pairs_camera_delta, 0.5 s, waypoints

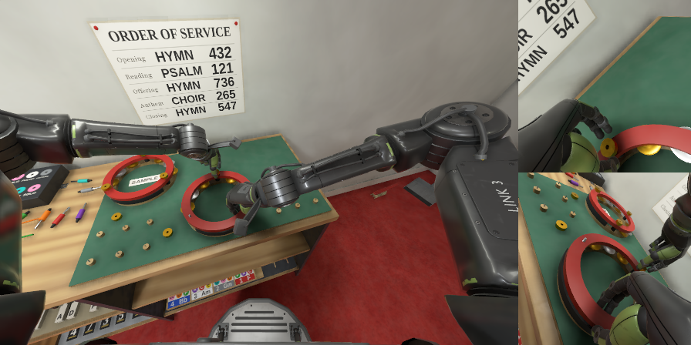R -52 124 519, 0 67 74, -80 -44 40, 21, tips 15 29 124, 23 66 125, 6 64 125, -10 43 56, -22 42 51. L -156 -9 625, 1 71 70, 12 70 -71, 33, tips 14 -23 124, 24 -71 125, 6 -71 125, -10 -41 66, -21 -39 59. Base. Head 0 46. Camera 516, 0 -70 -72

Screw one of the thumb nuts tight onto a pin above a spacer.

R: position x=+0 y=+0 z=+0 rotation rx=+0.0 ry=-0.1 rz=-0.1 grip=-15 thumb thumb_x=-1 thumb_y=+18 thumb_z=-6 index index_x=-1 index_y=-9 index_z=-2 middle middle_x=-1 middle_y=-8 middle_z=-3 ring ring_x=+0 ring_y=+0 ring_z=+0 little little_x=+1 little_y=+0 little_z=+0 | L: position x=+0 y=-1 z=-1 rotation rx=+0.2 ry=-41.5 rz=-42.0 grip=+1 thumb thumb_x=+0 thumb_y=+0 thumb_z=+0 index index_x=+0 index_y=+1 index_z=+0 middle middle_x=+0 middle_y=+0 middle_z=+0 ring ring_x=+0 ring_y=+1 ring_z=+1 little little_x=+0 little_y=+1 little_z=+0 | base forward=+0 left=+0 turn_left=+0.0
